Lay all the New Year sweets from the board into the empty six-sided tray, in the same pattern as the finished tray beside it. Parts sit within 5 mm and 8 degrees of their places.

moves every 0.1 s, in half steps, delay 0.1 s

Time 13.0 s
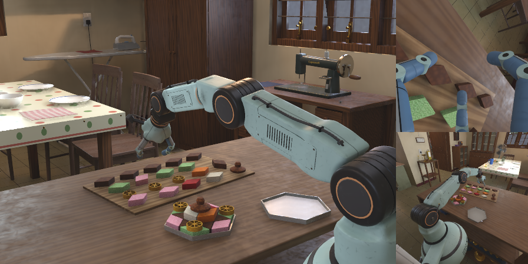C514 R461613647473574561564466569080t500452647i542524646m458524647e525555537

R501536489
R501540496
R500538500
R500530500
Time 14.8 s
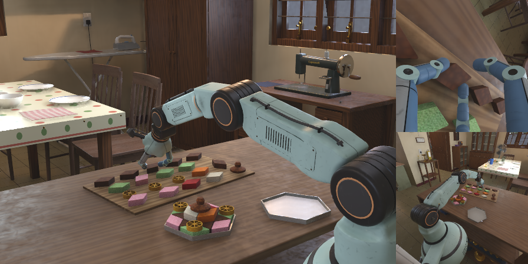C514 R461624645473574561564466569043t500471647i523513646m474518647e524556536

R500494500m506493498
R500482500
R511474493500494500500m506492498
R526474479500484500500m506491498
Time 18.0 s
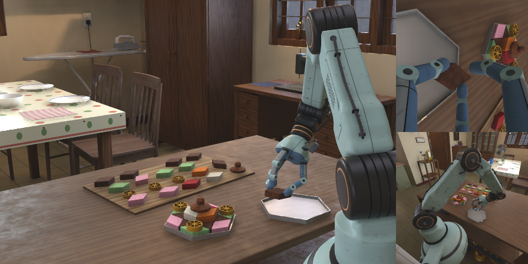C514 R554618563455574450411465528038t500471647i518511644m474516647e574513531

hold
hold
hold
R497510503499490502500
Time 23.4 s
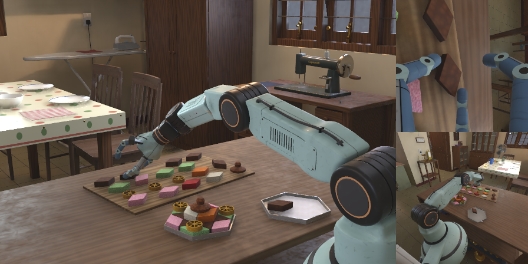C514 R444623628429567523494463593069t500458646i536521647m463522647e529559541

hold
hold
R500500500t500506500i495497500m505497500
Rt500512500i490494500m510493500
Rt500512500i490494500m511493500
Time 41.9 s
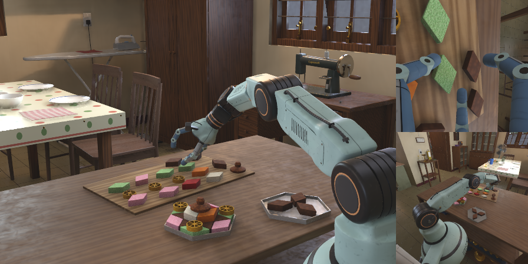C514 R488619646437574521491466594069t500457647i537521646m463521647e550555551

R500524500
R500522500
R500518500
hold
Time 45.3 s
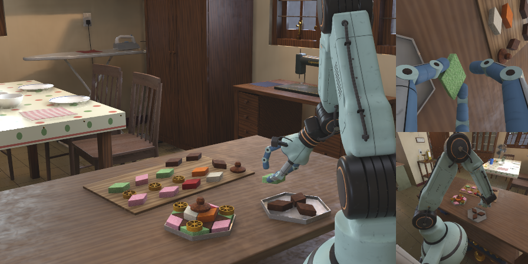C514 R555617590445574540521466592038t500471647i518511644m474516646e576501516

R539522467
R519518487498502501500
hold
Rm506491497
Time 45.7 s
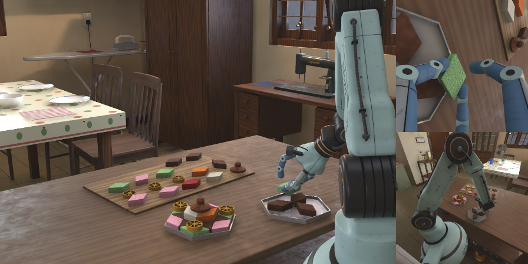C514 R563621583446574541524466591038t500471647i518511644m474516646e582500515

R500500500499500498500
R500500500
hold
R496500501498504499500
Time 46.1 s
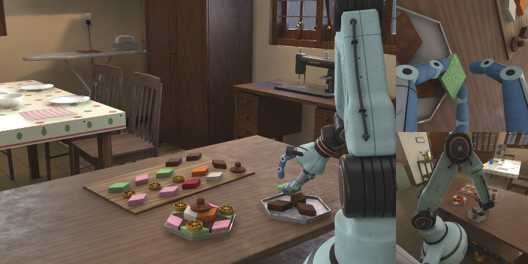C514 R563621583447574541524466591038t500471647i518511644m474516646e582500515

R493502504498512499500
R493506504498514499500
R497512503498508499500
R499514498
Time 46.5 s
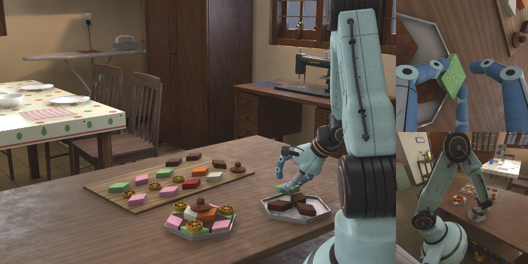C514 R562621584450575543530468590038t500471647i518511644m474516646e580500514

R501512496
R503512495
R502514499
R501512502
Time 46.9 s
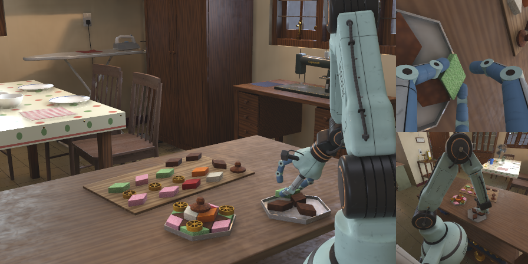C514 R562625583451576543530468590038t500471647i518511644m474516646e580501516

hold
Rm505491498
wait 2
Rt500505499m503494499
R500500500t500501500m501499500
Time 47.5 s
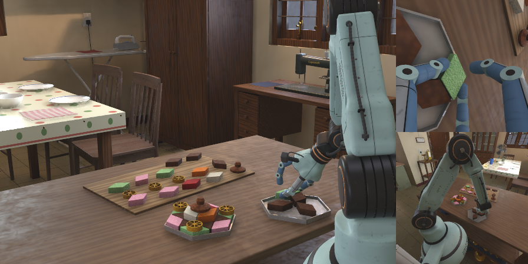C514 R562626583451576543530468590038t500471647i518511644m474516646e580502517

R500498500t500498500i502501500m499501500
R499496502t500496500i504502500m497502500
R499494502t500492499i510506501m493503499
R498488501t500492499i512507502m492504500
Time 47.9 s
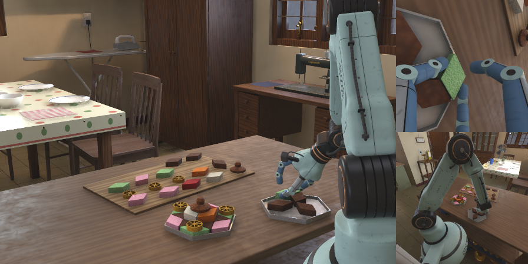C514 R562625584451576543530468590042t500468647i519511644m473517647e580502517

R497476503t500495499i511506502m495502500
R487466507500498500500t500498500i507504502
R451466525499488498500i504502501
R413470545499480498500
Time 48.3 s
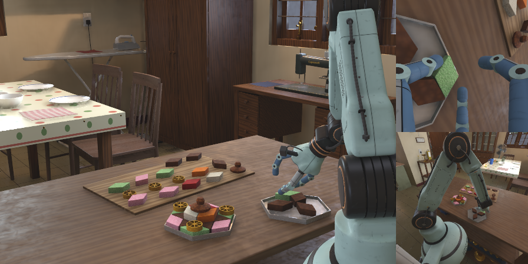C514 R561622584451576543530468590060t500461646i530518646m467520646e579499514

R395480556499478498500
R395486556500476500500i501501500
R393490557500476500500
R391494557500476500500
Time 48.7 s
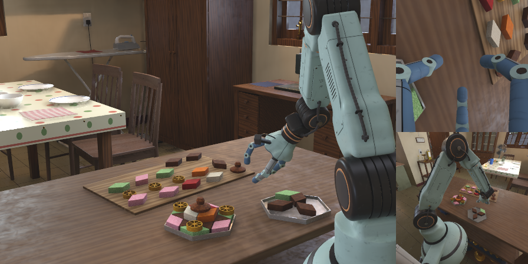C514 R540616595446577534514468594062t500461646i533519646m466520646e568502517

R391496557501476502500
R391498557501476504500
R393500557501476504500
R393500559501476502500
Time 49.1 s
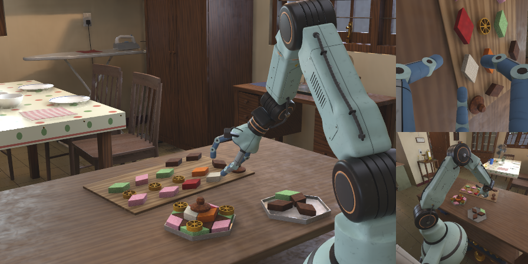C514 R516615607441577524497469595062t500461646i533519646m466520646e558511525

R393502559501476504500
R393504557503476505500
R395508556503478505500
R402508552502480506500
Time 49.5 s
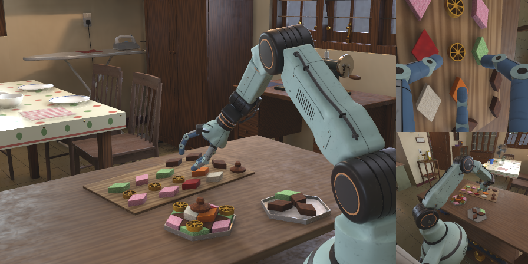C514 R493615619437576513480468593062t500461646i533519646m466520646e549527536

R417510546502482506500
R437512535501486504500
R458514523503490503500
R477512514
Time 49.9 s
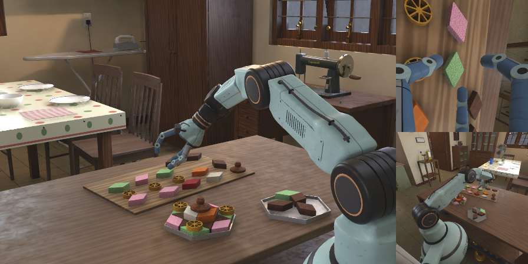C514 R476616628434575505470468590062t500461646i533519646m466520646e543549546

hold
R498502501501500502500
R500500500
hold
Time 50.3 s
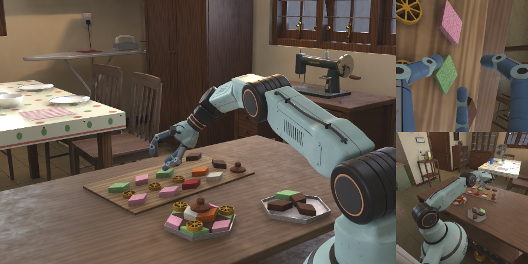C514 R472618630433575504467467588062t500461646i533519646m466520646e543555548

hold
R501508502
R501516502500498500500
R501522502
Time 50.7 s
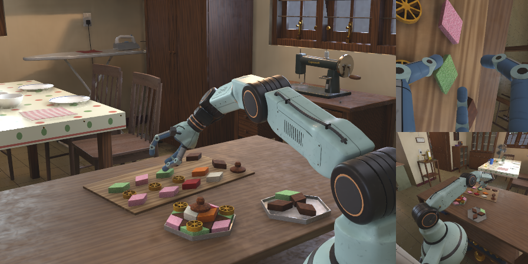C514 R472619630433574504467466588062t500461646i533519646m466520646e543555548

R502524501
R500520500
R500518500
hold
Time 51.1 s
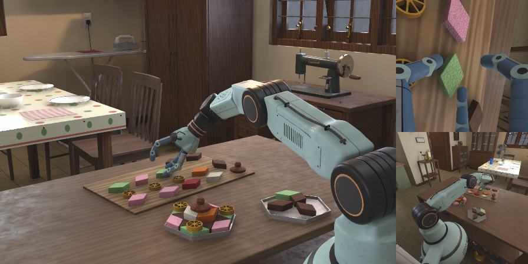C514 R472624630433574503466466588062t500461646i533519646m466520646e543558549

R500504500
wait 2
Rt500506500i495497500m504497500
Rt500512500i490494500m510494500
Rt500512500i490494500m510494500
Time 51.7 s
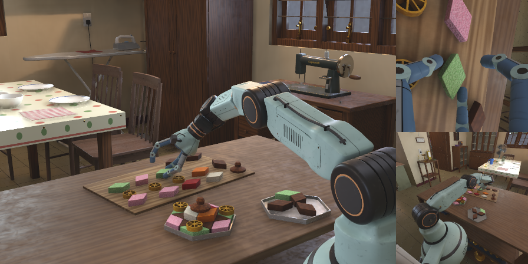C514 R472625630433574503467466588061t500462647i533519646m467520646e543559549

Rt500511500i491494500m510494500
Rt500502499i498498499m503498499
Rt500504498i496497498m506495497
R500498500m506494496
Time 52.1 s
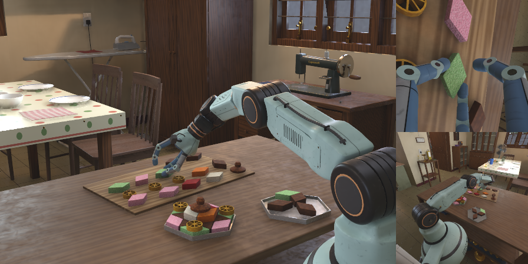C514 R472625630433574503467466588041t500472647i523513646m474517647e543559549

R500488500t500508498i494497498m508493497
R507476494500496500500m507493498
R539470465500480500500m506493498
R572470436500462500500m506492498
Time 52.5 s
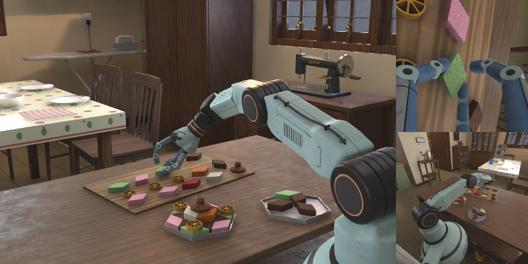C514 R472623630433574502466466588037t500472647i518510644m476516646e543557548

R589476421500452500500
R592486416500448500500
R589492415498448501500
R593494414498446499500
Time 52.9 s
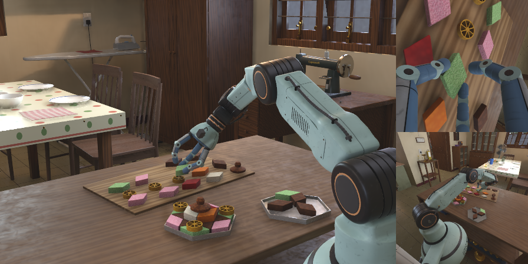C514 R487618616435574485444466575036t500472647i517510644m475517647e549542546

R593496414499446498500
R591498412499446498500
R591498412498446499500m506491497
R591500412498446499500
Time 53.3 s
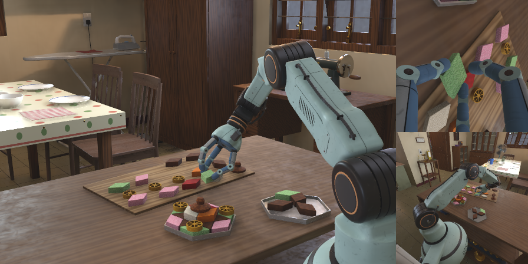C514 R510617594447574459417466545036t500472647i517510644m475517647e555533543

R593502414499446498500
R593502414500446500500
R591502412498446501500
R587506413499446498500
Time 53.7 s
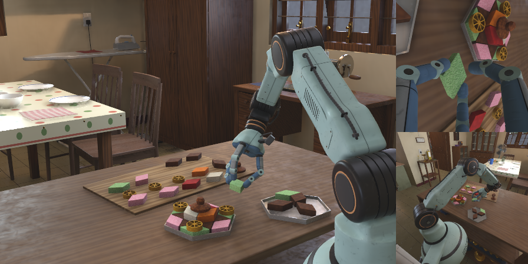C514 R530617575466574442407466510036t500472647i517510644m475516647e558525538

R584508418499450498500
R576510427499456498500
R555512449499468498500
R533512469499478498500
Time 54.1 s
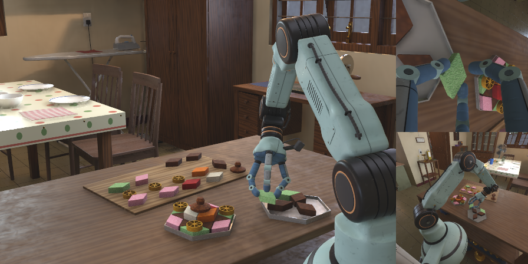C514 R546618560486574435408466481036t500472647i517510644m475516647e559517532

R515508488
hold
R500500500
hold
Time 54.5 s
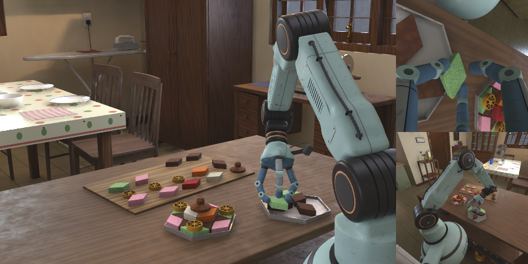C514 R553620554495574433411466469036t500472647i517510644m475516647e559516531

hold
R498502499499502498500
R498506499
R498512499501502498500
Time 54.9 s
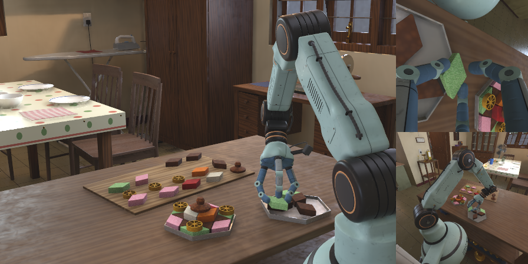C514 R552621554495574433411467469036t500472647i517510644m475516647e559516531

R500514500
R502514501
R505512503m506491497
R503512503
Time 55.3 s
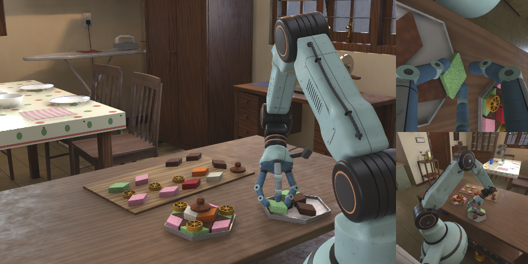C514 R552623554495575434410468470036t500472647i517510644m475516647e558517532

R498512501
R498508499
hold
hold
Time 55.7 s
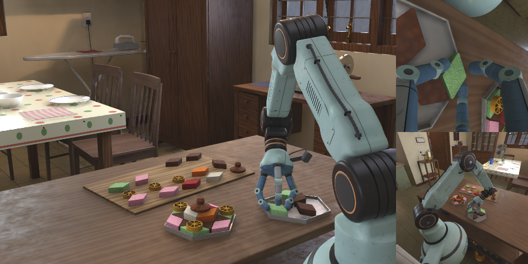C514 R552626554495575434410468470036t500472647i517510644m475516647e558519533

Rt500505498m505494498
R500498500t500502499m502498499
R500496500t500499500i501501500m499500500
R500496500t500497500i503502500m497502500
R499492498t500495500i505503500m496502500
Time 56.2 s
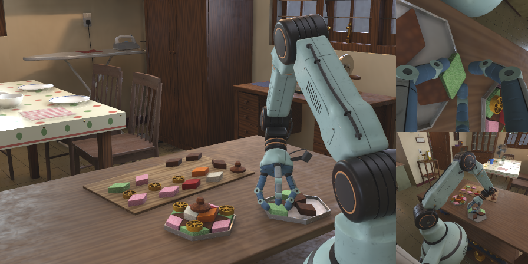C514 R552625554495575434410468470038t500470647i517510644m474516647e558518533

R499488498t500490500i512507502m491504500
R500478500t500493500i512507503m495502500
R493468504t500496500i510506502
R457460517504504499500i506503501
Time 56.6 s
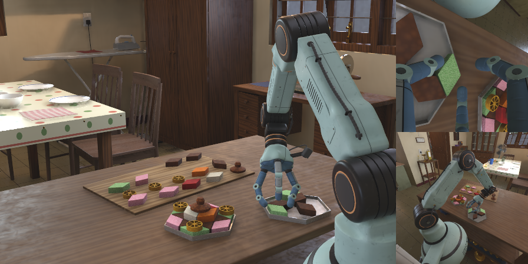C514 R552622554495575434410468470055t500462647i526515645m467519647e558517531

R418458534510508497500
R396468544512510497500
R388482548514510498500
R385492550514510498500
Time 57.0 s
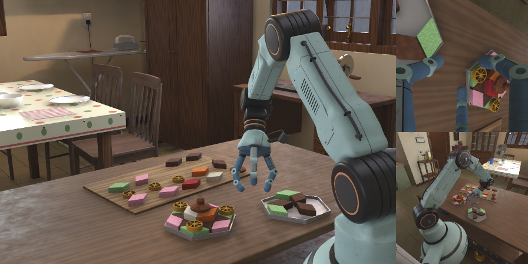C514 R534614561494580440408472473060t500462647i532518646m467519647e553516528

R383496551514512498500
R383500551514512498500
R384504549514512498500
R383508549514512498500
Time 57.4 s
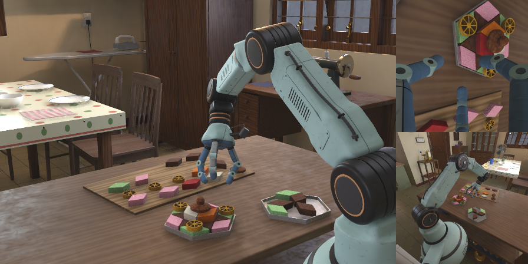C514 R509613573491586449405477477060t500462647i532518646m467519647e543523530

R386512548513512501500
R394518546513512501500
R405522541513510501500
R435524527509506502500
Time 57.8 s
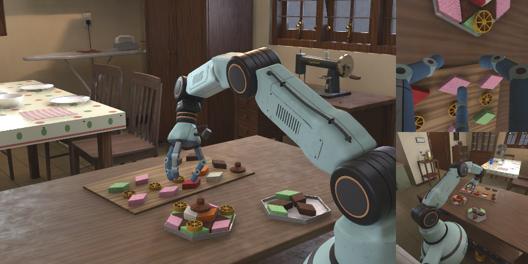C514 R485616583489590458404480483060t500462647i532518646m467519647e533537534

R465524515504504501500
R486516508
hold
hold
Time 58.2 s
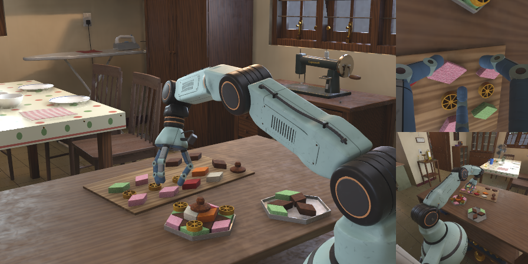C514 R478619586488591461403480484060t500462647i532518646m467519647e529547536

hold
R502508506502500501500
R503516510502498501500
R502520506
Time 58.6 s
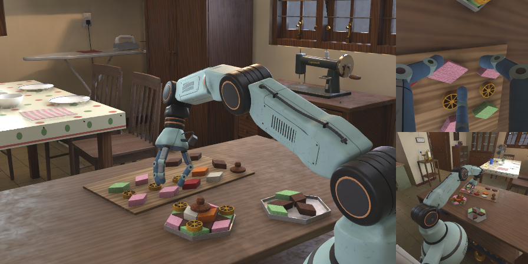C514 R478620587487592462403480484060t500462647i532518646m467519647e529547537

R501522502
R500520500
R500518500
hold
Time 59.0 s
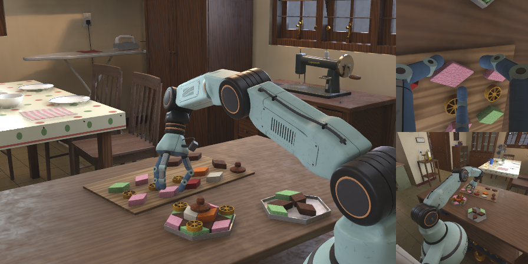C514 R478625587487592462404480483060t500462647i532518646m467519647e529550538

hold
R500500500
hold
Rt500507500i495498501m505497500
Rt500513500i490495501m511493500
Ri490495500
